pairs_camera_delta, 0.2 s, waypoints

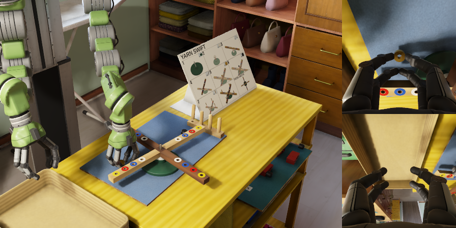R -381 163 1289, 27 91 32, 61 -41 68, 50, tips 18 -33 146, 18 33 147, -18 33 147, -18 -33 147. L -163 172 1511, 0 85 53, 74 -35 57, 20, tips 19 19 146, 18 -17 146, -18 -7 142, -18 7 142. Base. Camera 987, 1 -85 -53

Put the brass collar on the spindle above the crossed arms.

R: position x=+0 y=+0 z=+0 rotation rx=+0.0 ry=+0.0 rz=+0.1 grip=-1 thumb thumb_x=+0 thumb_y=+0 thumb_z=+0 index index_x=+0 index_y=+0 index_z=+0 middle middle_x=+0 middle_y=+0 middle_z=+0 ring ring_x=+0 ring_y=+0 ring_z=+0 | L: position x=+15 y=-38 z=-19 rotation rx=+0.1 ry=-0.1 rz=+0.0 grip=-15 thumb thumb_x=+0 thumb_y=-9 thumb_z=-3 index index_x=+0 index_y=+13 index_z=-4 middle middle_x=+0 middle_y=+2 middle_z=-1 ring ring_x=+0 ring_y=-2 ring_z=-1 | base forward=+0 left=+0 turn_left=+0.0
